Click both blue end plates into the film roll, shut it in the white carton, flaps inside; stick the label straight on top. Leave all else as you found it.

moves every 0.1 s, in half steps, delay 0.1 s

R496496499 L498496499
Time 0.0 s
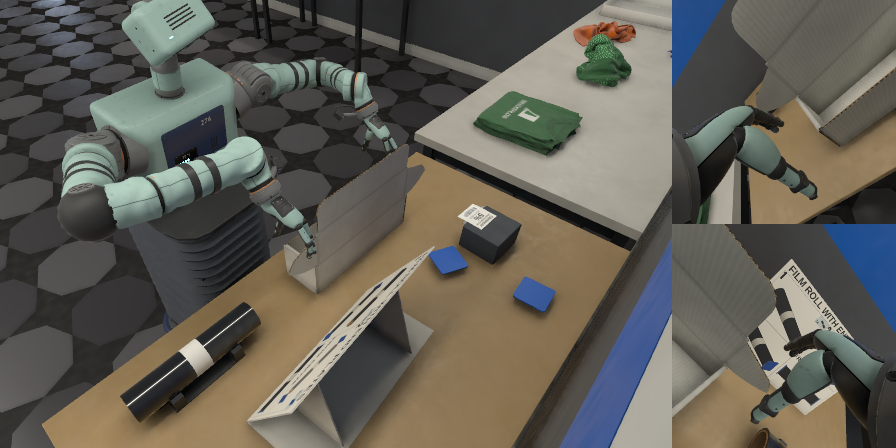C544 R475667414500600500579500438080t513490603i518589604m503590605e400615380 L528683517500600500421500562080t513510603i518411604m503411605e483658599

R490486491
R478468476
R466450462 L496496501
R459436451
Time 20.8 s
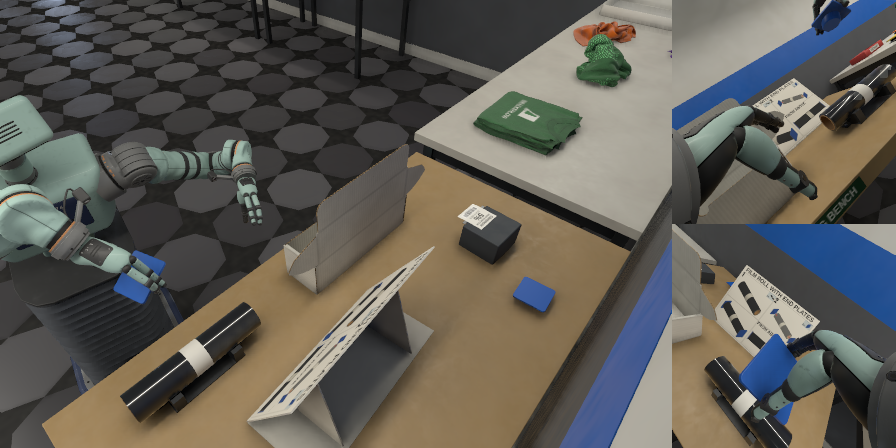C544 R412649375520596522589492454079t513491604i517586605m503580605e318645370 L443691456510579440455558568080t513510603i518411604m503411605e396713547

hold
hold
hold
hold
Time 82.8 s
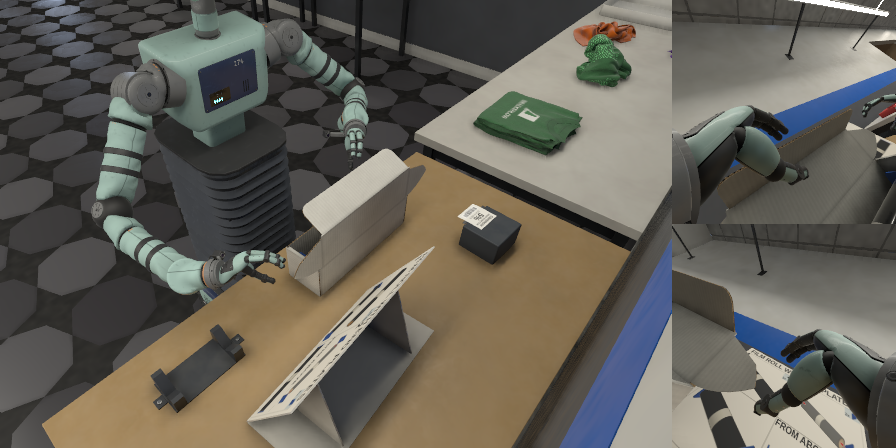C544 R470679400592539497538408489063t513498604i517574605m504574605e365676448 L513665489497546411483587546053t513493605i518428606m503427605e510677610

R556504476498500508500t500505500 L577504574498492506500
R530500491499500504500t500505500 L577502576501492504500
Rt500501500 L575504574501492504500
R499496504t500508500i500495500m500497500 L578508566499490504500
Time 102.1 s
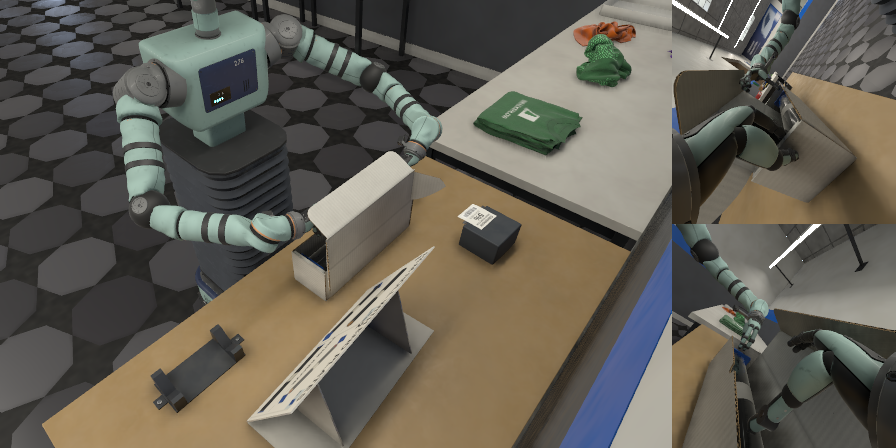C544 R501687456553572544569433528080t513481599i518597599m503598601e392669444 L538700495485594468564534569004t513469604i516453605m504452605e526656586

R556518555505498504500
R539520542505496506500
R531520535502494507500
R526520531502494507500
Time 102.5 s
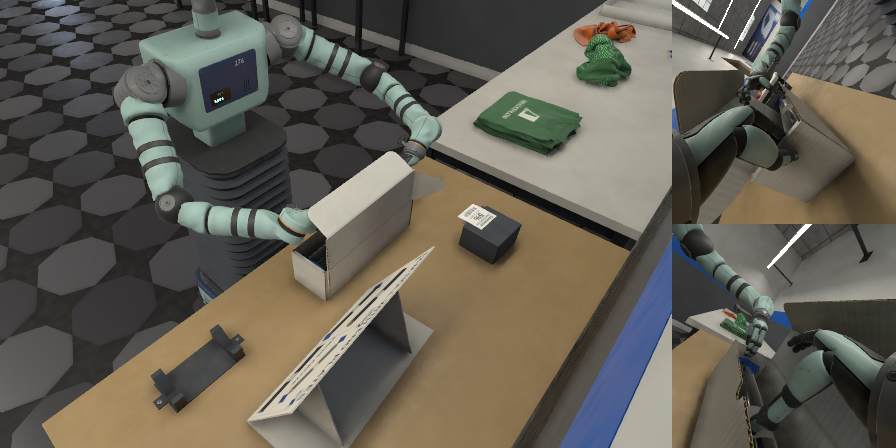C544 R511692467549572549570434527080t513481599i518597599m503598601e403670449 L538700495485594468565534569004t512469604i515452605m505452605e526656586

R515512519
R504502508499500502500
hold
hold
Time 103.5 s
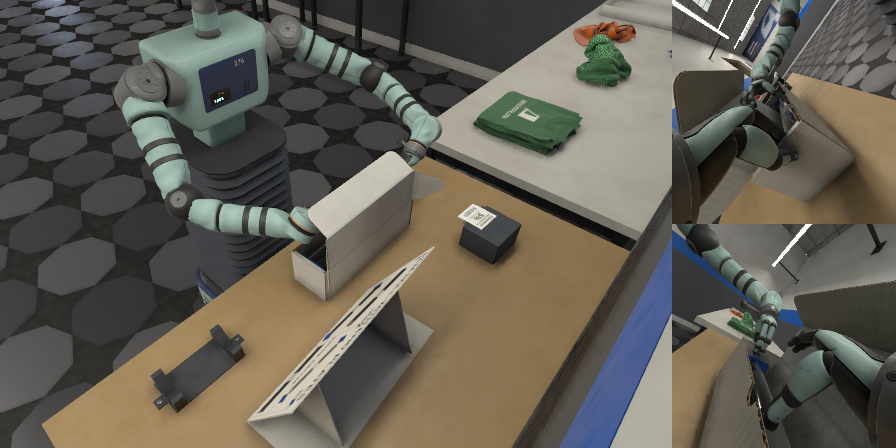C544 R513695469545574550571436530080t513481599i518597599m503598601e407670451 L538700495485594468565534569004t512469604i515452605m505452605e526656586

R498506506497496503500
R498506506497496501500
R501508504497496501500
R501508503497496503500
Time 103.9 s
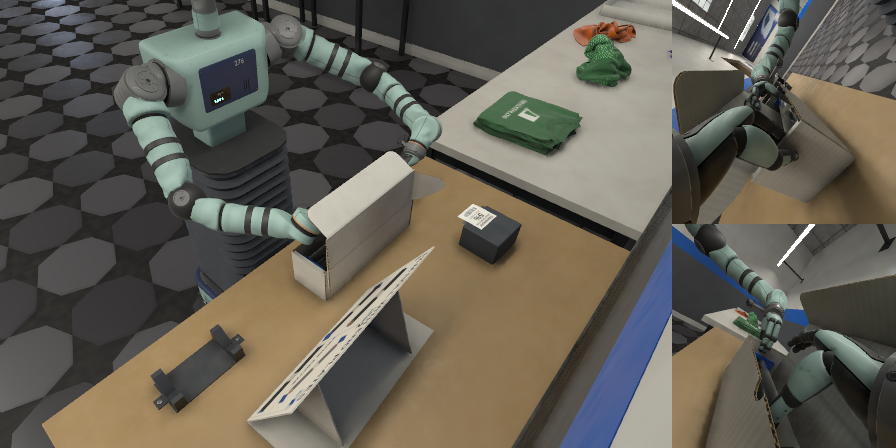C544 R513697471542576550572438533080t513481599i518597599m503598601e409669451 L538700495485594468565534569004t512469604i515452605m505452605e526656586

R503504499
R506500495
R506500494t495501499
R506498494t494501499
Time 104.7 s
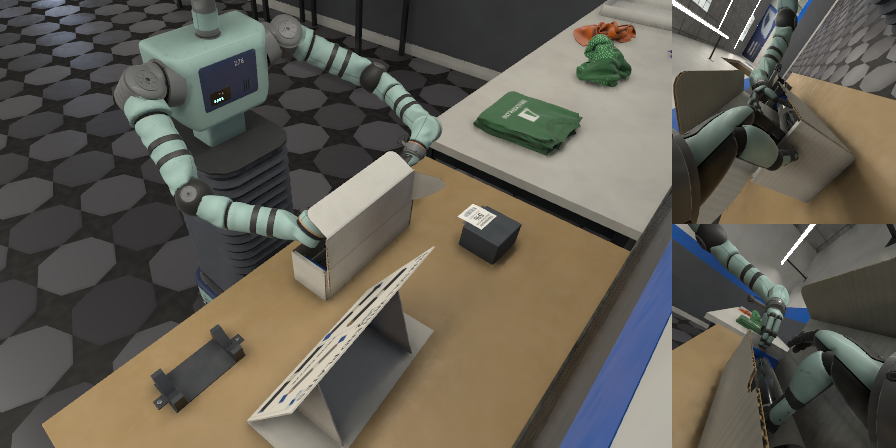C544 R516699469540577550572440534080t514481598i518597599m503598601e413667453 L538700495485594468565534569004t512469604i515452605m505452605e526656585

R503498497
hold
R500498500
Rt497500501
hold
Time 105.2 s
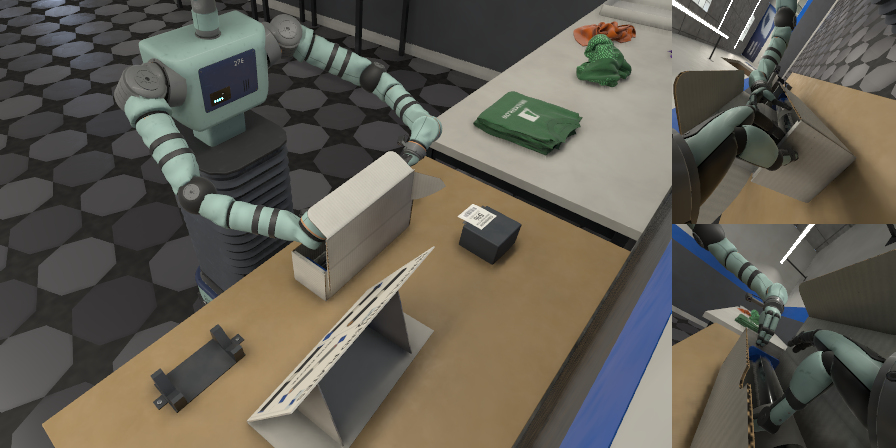C544 R517699468540577550572440534080t514481598i518597599m503598601e414667453 L538700495485594468565534569004t512469604i515452605m505452605e526656585

R501498498
R503496497t496501500
R503492499t495501500
R497486503t495501500 Lt503479491i501519491m499509495
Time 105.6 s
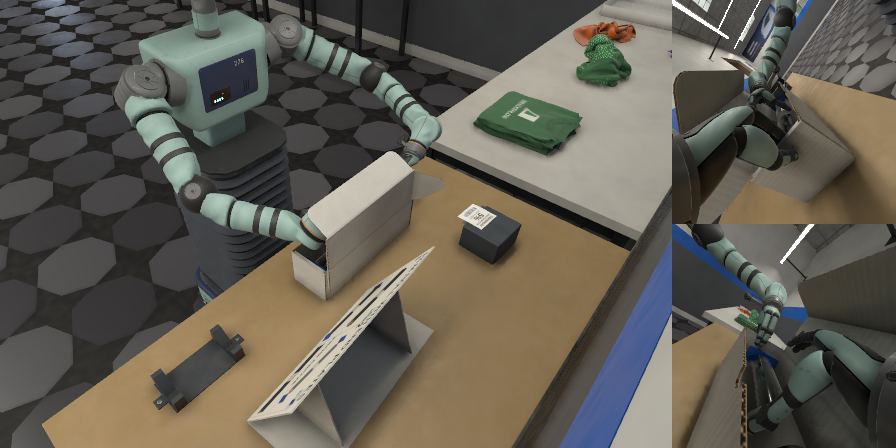C544 R517698468540577550572440534080t513481599i518597599m503598601e415666453 L538700495485594468565534569004t512469604i515452605m505452605e526656586

R495488503 Lt501491497i501507497m499504498
R495494503t501500500 Lt500501500i499500500m501500500
Lt500501500i498499500m501499500
Rt503500500 Lt500502500i499498500m501498500
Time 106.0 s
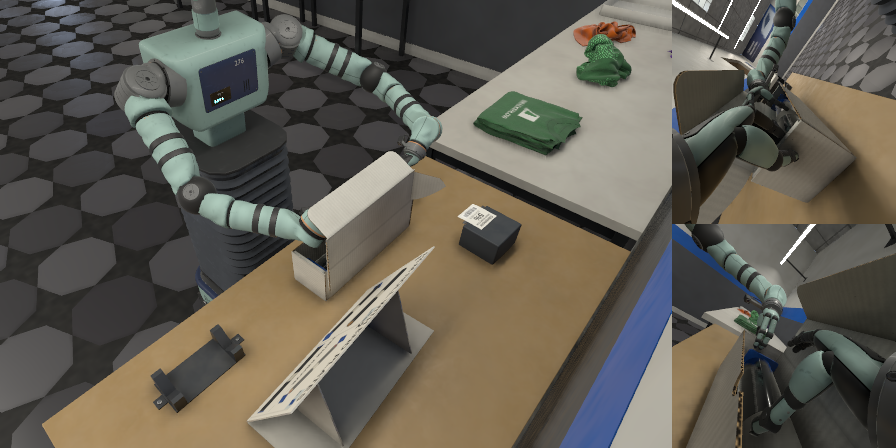C544 R517697468541577550572440534080t511482599i518597599m503598601e414666452 L538700495485594468564534569007t512471604i515451606m504450605e526657586

Lt500502500i500498500m500498500
Lt500504500i500495500m500496500
Lt500509500i501491500m500492500
Li501493500
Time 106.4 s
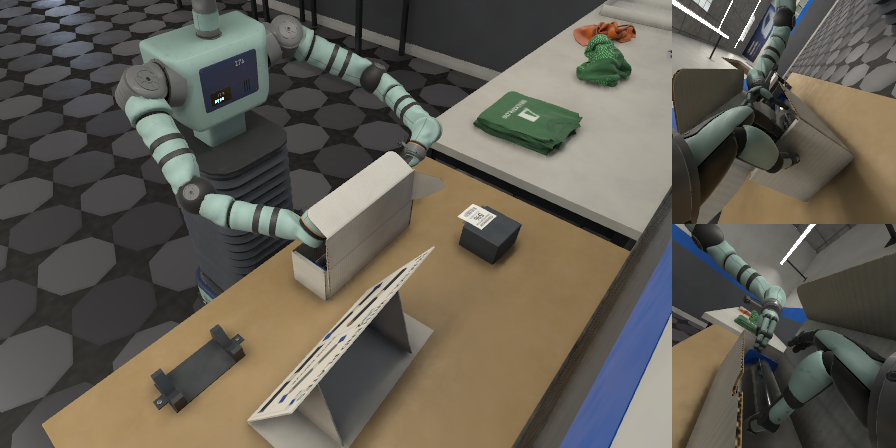C544 R517697468541577550572440534080t513482599i518597599m503598601e414666452 L538701495485594468564534569016t512475604i515446606m504446605e526657586

Lt501505500m499496500
Li502498500
hold
R498496499 Lm500499500
R495490490498502493500 L499478502t500504500i500496500m500496500
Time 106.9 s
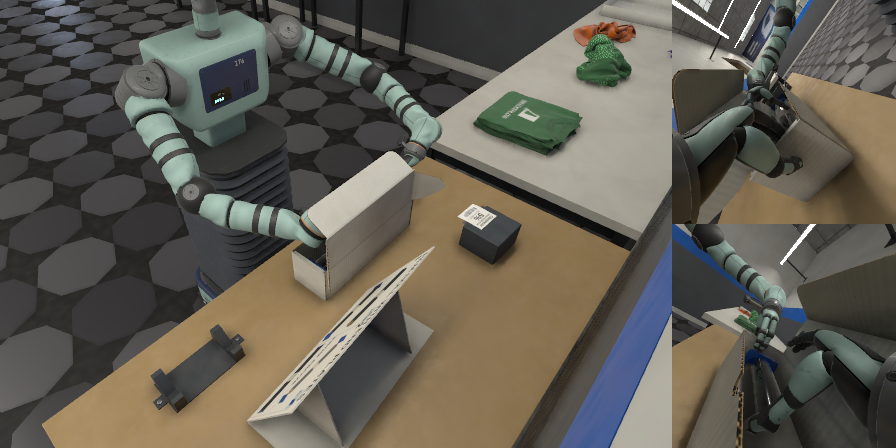C544 R517697468541577550572440534080t513482599i518597599m503598601e414666452 L538701495485594468564534569026t513480604i518441606m504442605e526657586

R488482479495504484500 L501456504t500501500i500499500m500499500
R482478469491508476500 L511446505497492503500t500506500i500494500m500494500
R482474463488510471500 L522444505495484509500t500511500i500490500m500490500
R485478466491508476500 L530446505492476512500t500512500i500488500m500488500
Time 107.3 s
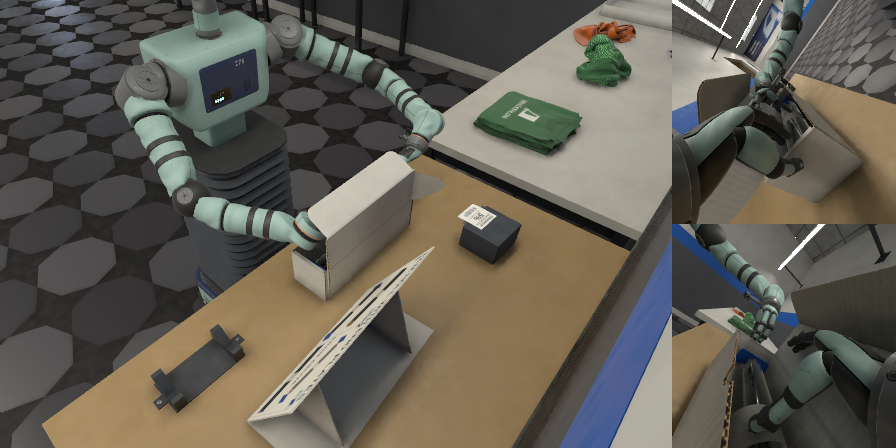C544 R515694462553573543565432535080t513482599i518597599m503598601e408669451 L540692496484593466560536571033t513483604i518437606m504438605e528653589

R489490476493504483500 L538450506491472516500t500509500
R493500489497502491500 L541454504491470516500
R497504497 L541454502491468516500
R497506501 L545452497490468513500
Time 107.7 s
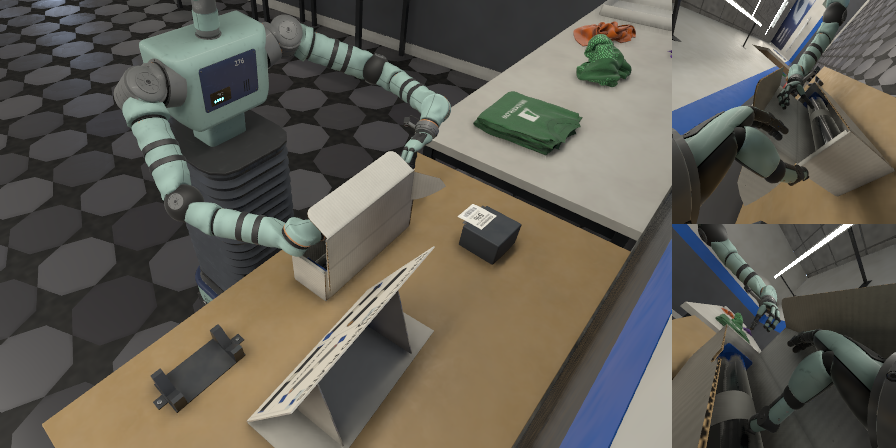C544 R514692457562568538558427536080t513482599i518597599m503598601e406671451 L549681496482588457539547579054t513494604i518427606m504427605e528652593

R497506501 L548454486490468512500
R497510501 L554456467489468509500
R499514502 L562460448489468507500
R500514500501500498500t501498499 L568464435490468505500
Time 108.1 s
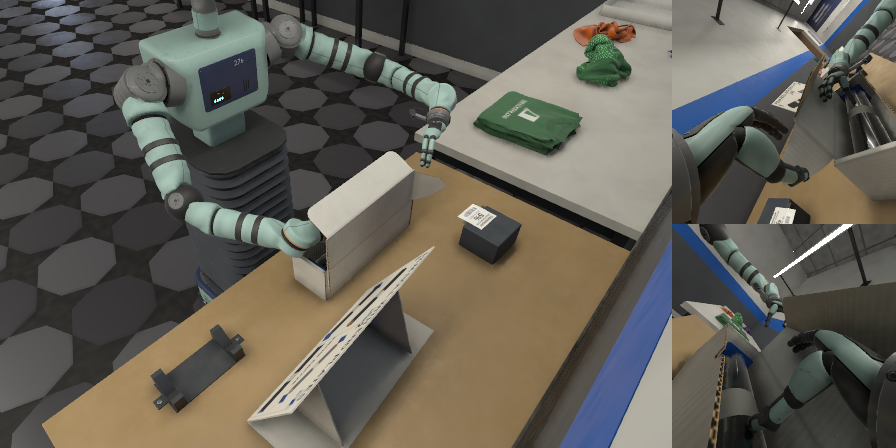C544 R514693457562569538558428536080t512484600i518597599m503598601e406671451 L561671491486583446515556582054t513494604i518427606m504427605e529651588

Rt502496499 L566468430489468503500
L537482436489472501500
Rt501494498 L499502441492478500500
Rt500493497 L474516448494484498500
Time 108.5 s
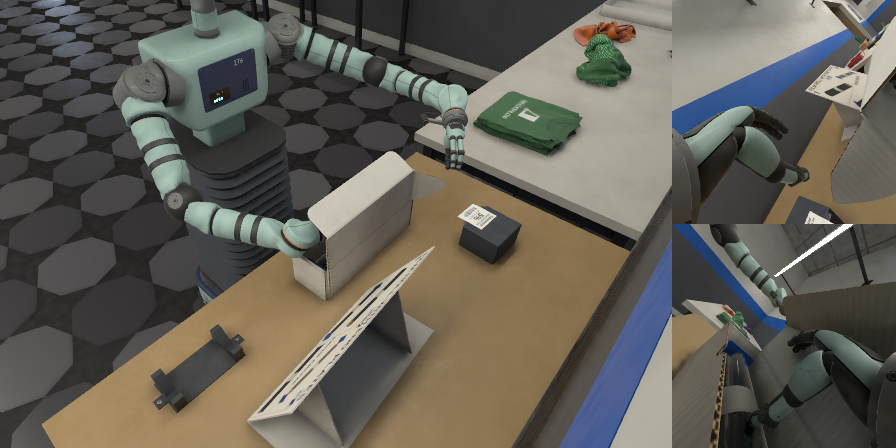C544 R513693457561570537559428537080t513486601i518597599m503598601e406671451 L571666477496578438496562578054t513494604i518427606m504427605e528650576

R503512505t500492496 L463522457496488499500e487534490
Rt500491496 L471516472496494499500e489526495
Rt501491496 Le495510496
Rt503490495
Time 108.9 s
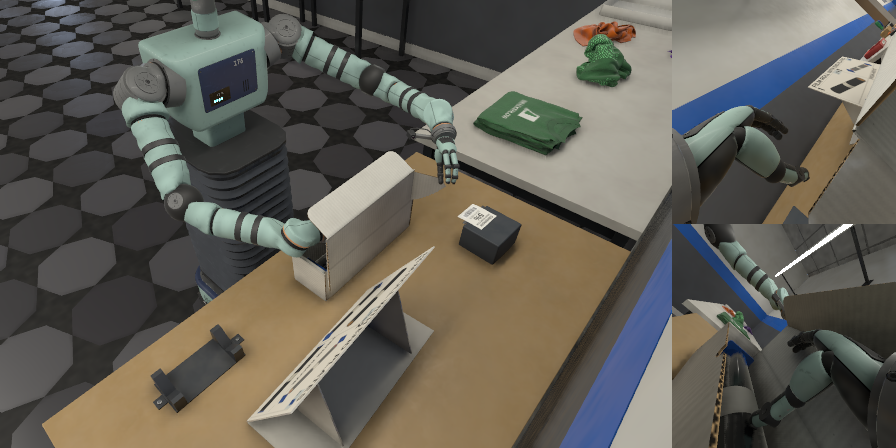C544 R514693457561570537559428537080t513485601i518597599m503598601e406671451 L566670469501577436490564576054t513494604i518427606m504427605e526655575

Rt503489495 L500500500
Rt503489494
L500514500
Rt503488493 L499530502500498500500
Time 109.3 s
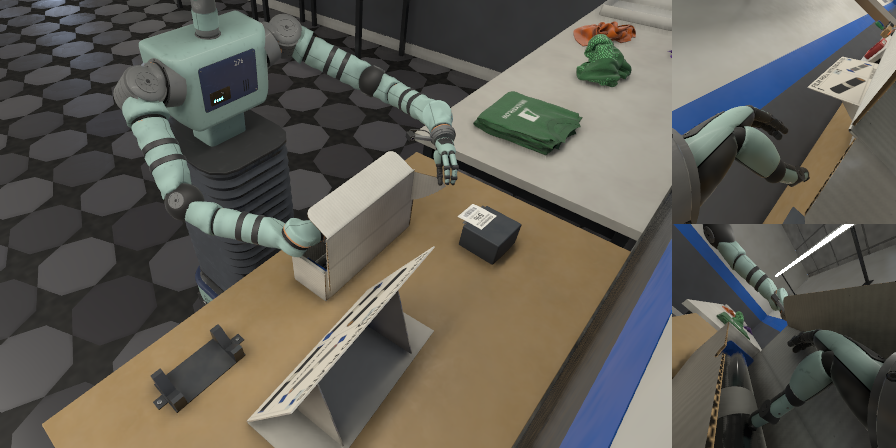C544 R514693457561570537559428537080t513484601i518597599m503598601e406671451 L566671469501576435491564576054t513494604i518427606m504427605e525656575

Rt503487492 L500528515
L501516532496500499500
Rt502484490 L498502541492498500500
Rt502483489 L493498542489496501500
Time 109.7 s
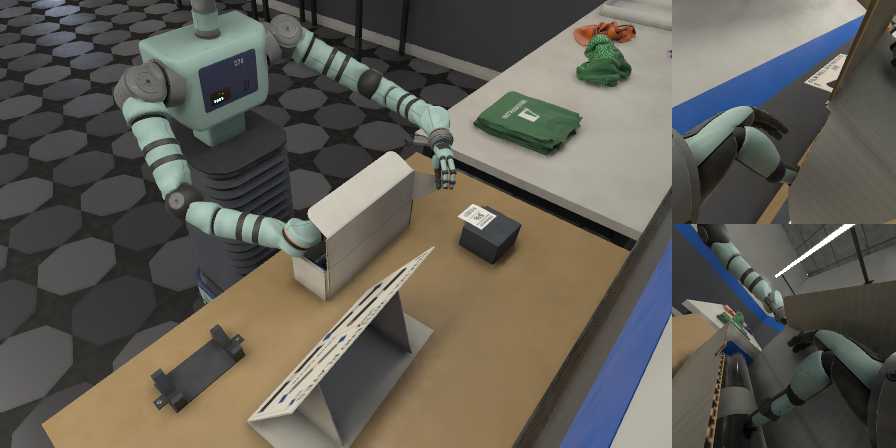C544 R514693457561569538559428537080t514484600i518597599m503598601e406671451 L566676474502575434490566574054t513494604i518427606m504427605e524661582

Rt502482488 L487496540485496500500
Rt502481487 L484496539484494499500t500501500
Rt501481487 L478496537482492498500
Rt501482487 L474498536478492497500
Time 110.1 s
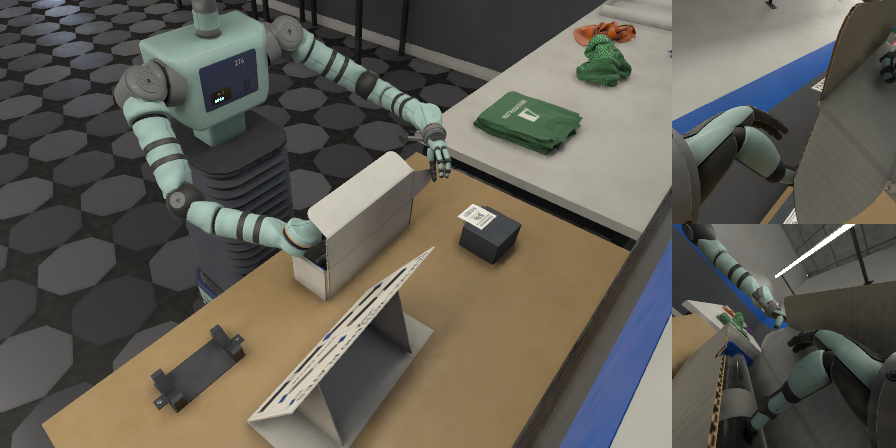C544 R514693458562569538558428537080t514479597i518597599m503598601e406671451 L564675483505567426487574566054t513494604i518427606m504427605e520668593

Rt499483487 L471500533477492499500
Rt499484487 L468502530477494499500
Rt500484487 L463502524478494497500
Rt500484487 L459502519480494498500
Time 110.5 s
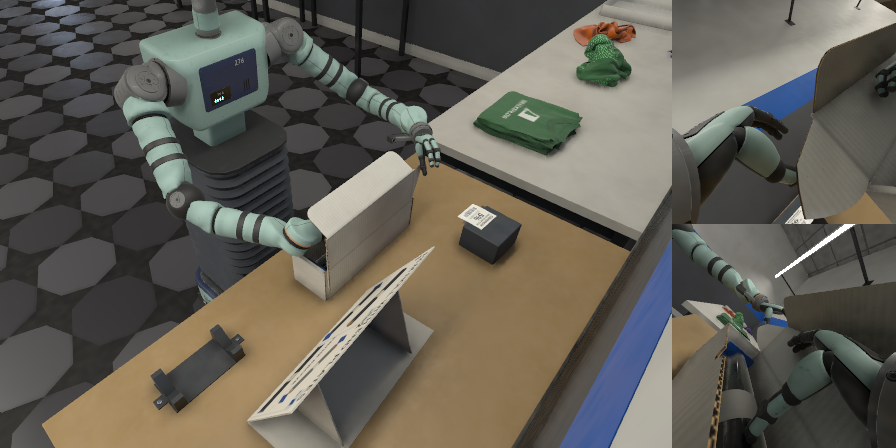C544 R514693458561569538559428537080t513475595i518597599m503598601e406671451 L558675491511554416485584552055t512495604i518427606m504427605e510680600

Rt499485488 L457498510481496500500
L458492501485496502500
Rt496489490 L458488493490498505500
Rt495489490 L461486486493502508500t501500500
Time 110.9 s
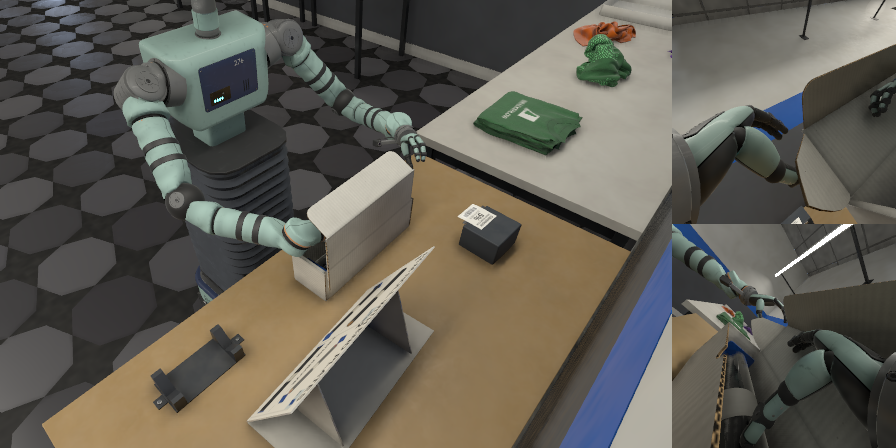C544 R514693458561570538559428537080t516470591i518597599m503598601e406671451 L549674493514543411482590541055t512495604i518427606m504427605e501688601

Rt494489490 L463488478496504505500
Rt496489491 L466492475497506503500
Rt494490491 L470496474498510499500
L477496474500512494500t502498500
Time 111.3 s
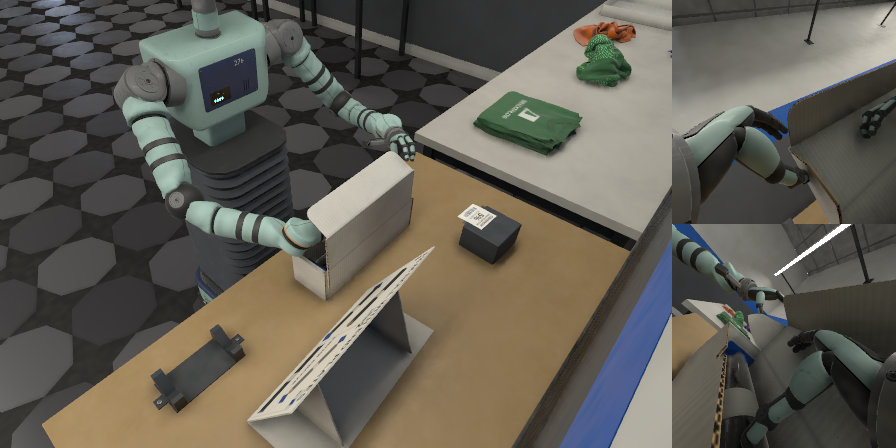C544 R514693458561570537559428536080t516470591i518597599m503598601e406671451 L541672489509541409481590539056t511496604i518427606m504427605e500688599

L492498487502508494500t503498500
Rt495489491 L507500504e498500499
Rt493489491 L522500524503498499500e497502510
Rt496490492 L535502536502494501500e498498520
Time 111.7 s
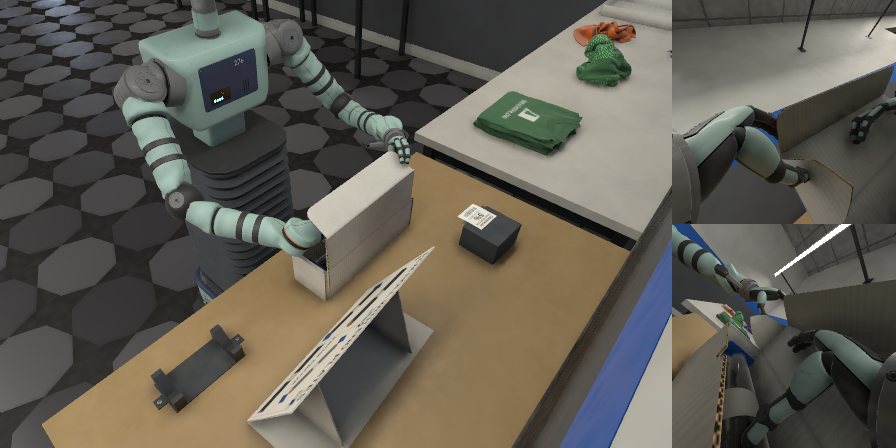C544 R514693458561570537559428536080t516469591i518597599m503598601e406671451 L541672488506541409485590540055t513495604i518427606m504427605e500688599

Rt493491491 L543502543501492503500e500496525
Rt492490491 L543502543501490503500t500499501
Rt492491491 L527502527501494503500t499500500
Rt493491492 L510500507
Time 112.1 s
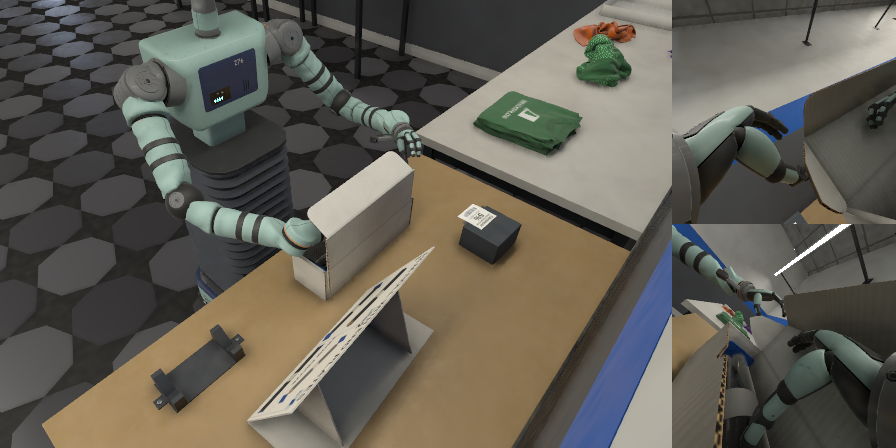C544 R514693458561570537560428536080t515469591i518597599m503598601e406671451 L550673498511542410482590540054t514494605i518427606m504427605e501687604

Rt492491491
hold
Rt490491491 L497496497
Rt489491491
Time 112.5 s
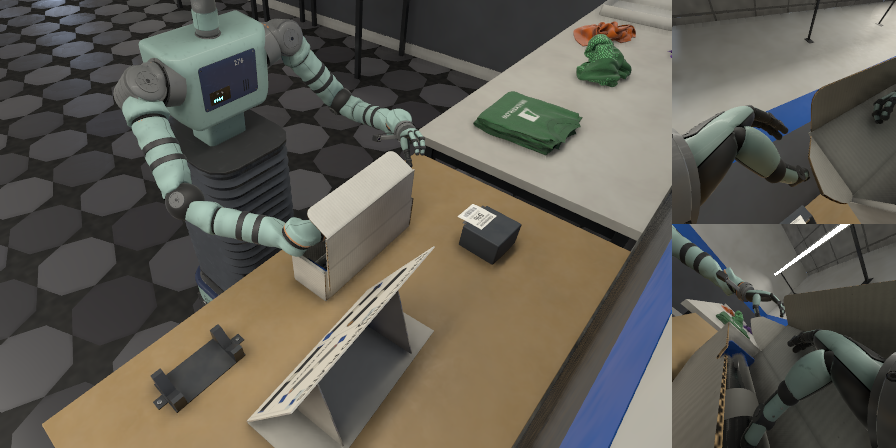C544 R514693458561570537560428536080t515469590i518597599m503598601e406671451 L551674498511542410481590540054t513494604i518427606m504427605e501687604

Rt490491492
Rt488491491
hold
Rt489492491
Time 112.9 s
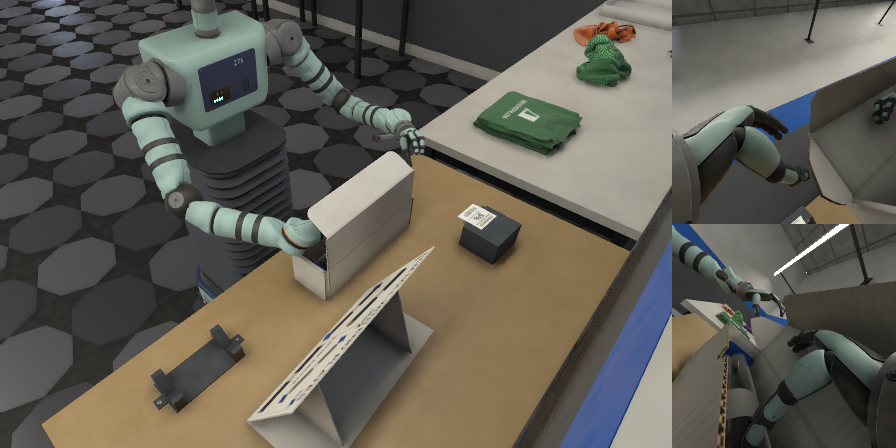C544 R514693458561570537560428536080t513469591i518597599m503598601e406671451 L551673499511542410481590540054t513494604i518427606m504427605e501687604

hold
Rt494491492
Rt493492492
Rt495491492
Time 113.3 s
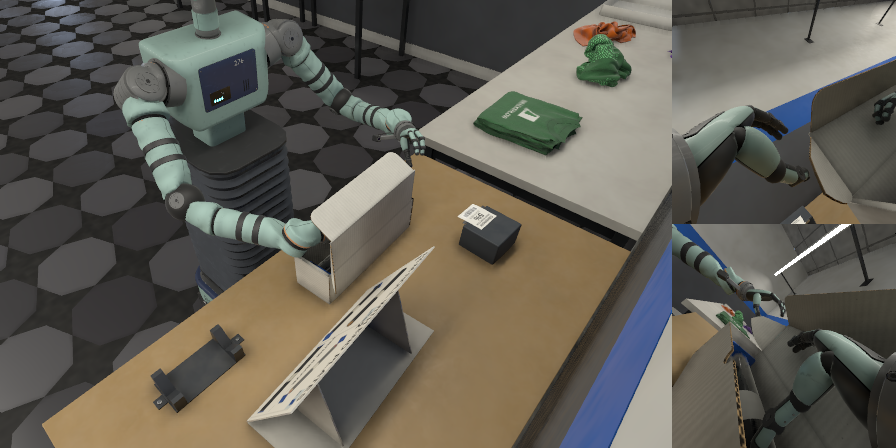C544 R514694458561570537559428536080t506470590i518597599m503598601e406671451 L551673498511542410481590540054t513494604i518427606m504427605e501687604

Rt499491492
Rt498490492
Rt500490492
Rt501490492
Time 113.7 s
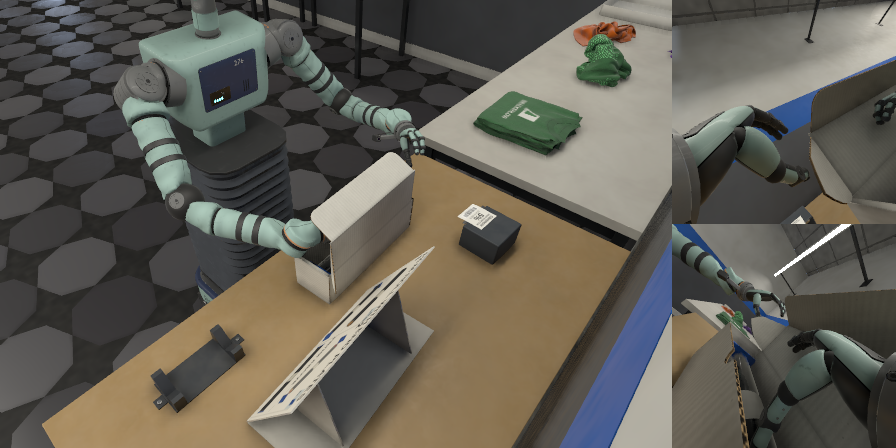C544 R514694457562569538559428536080t507470590i518597599m503598601e406671451 L551673498511543410481590540054t513494604i518427606m504427605e501687604

Rt499491492
Rt501491492
Rt501491493
Rt502491493
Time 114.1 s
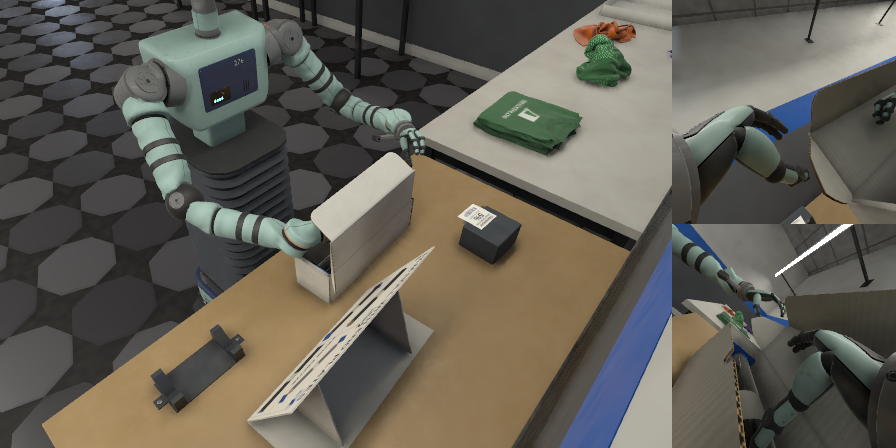C544 R514694457561570537559428537080t508470590i518597599m503598601e406671451 L551673498511542410481590540054t513494604i518427606m504427605e501687604

Rt501492493
Rt502492493
Rt502492493
Rt502492493
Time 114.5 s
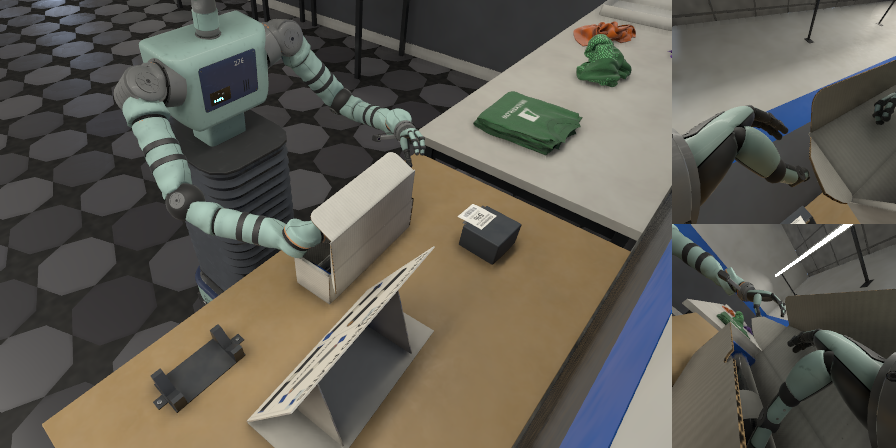C544 R514694457561569537559428537080t509470590i518597599m503598601e406671451 L551673498511543410481590540054t513494604i518427606m504427605e501687604

Rt506491493
Rt504492493
Rt501492493
Rt499493493
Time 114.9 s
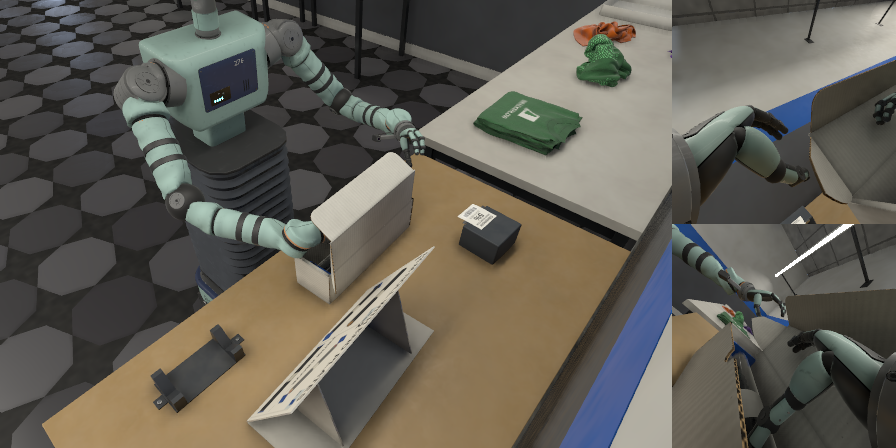C544 R514694457562569538559428537080t515468589i518597599m503598601e406672452 L551674498511543410481590540054t513494604i518427606m504427605e501687604

Rt495494494
hold
Rt496494494
Rt495496495
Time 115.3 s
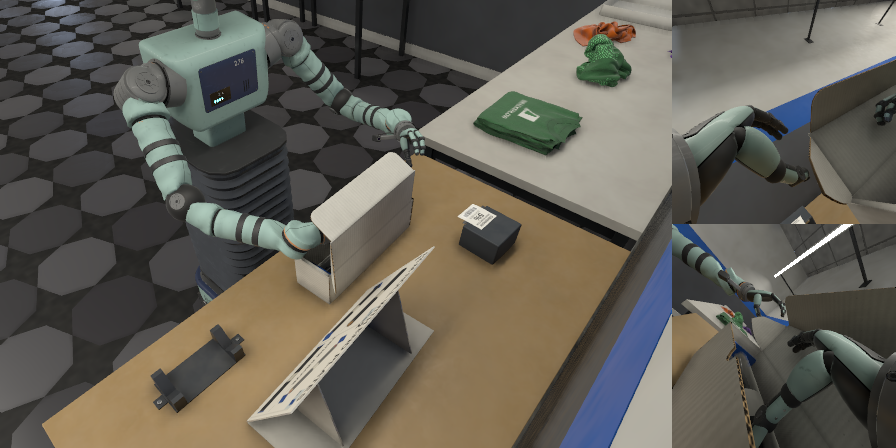C544 R514694457562569538559427536080t514468589i518597599m503598601e406672452 L551673498511543410481590540054t513494604i518427606m504427605e500687604

Rt495495494
Rt495495495
hold
hold
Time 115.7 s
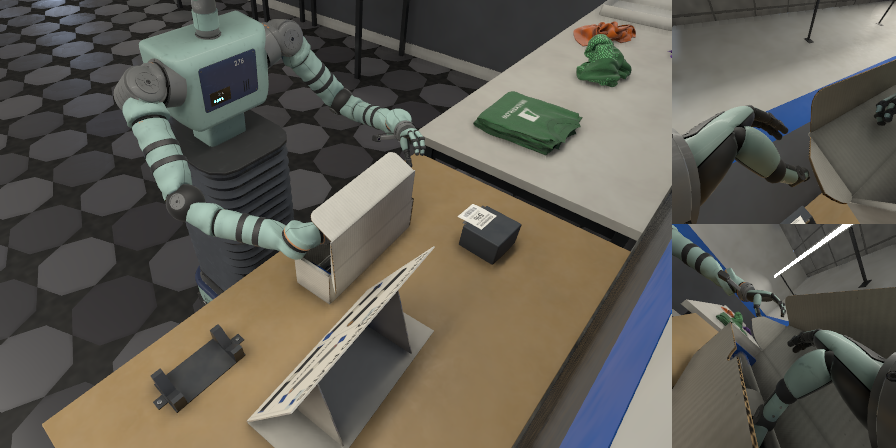C544 R514694457562569538559427536080t513468589i518597599m503598601e406672452 L551673498511543410481590540054t513494604i518427606m504427605e500687604

Rt494496495
Rt496496496
Rt495496496
hold
